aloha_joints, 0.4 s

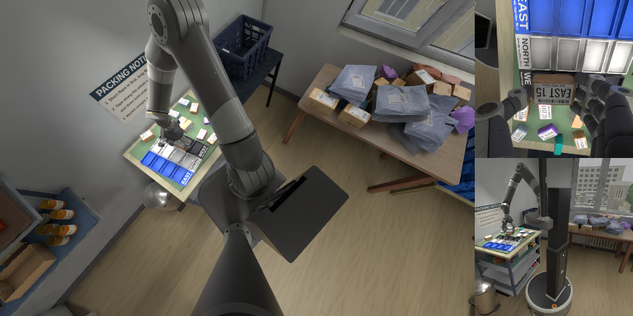R joints 12 46 27 117 -53 32 19, 515 94 159, 0 0 -100, 92 38 0, 72, tips 0 -49 176, 30 44 178, 0 46 178, -30 44 178. Torso joints 917. Base. Camera -18 120 983, 27 -24 -93, -66 -75 0
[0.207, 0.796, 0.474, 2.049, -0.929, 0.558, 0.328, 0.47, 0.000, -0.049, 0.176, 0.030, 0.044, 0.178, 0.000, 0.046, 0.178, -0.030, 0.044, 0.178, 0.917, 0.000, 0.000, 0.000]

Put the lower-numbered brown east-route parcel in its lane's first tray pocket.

[0.172, 0.802, 0.560, 2.119, -1.078, 0.566, -0.015, 0.37, 0.000, -0.043, 0.175, 0.030, 0.040, 0.178, 0.000, 0.042, 0.178, -0.030, 0.040, 0.178, 0.917, 0.000, 0.000, 0.000]
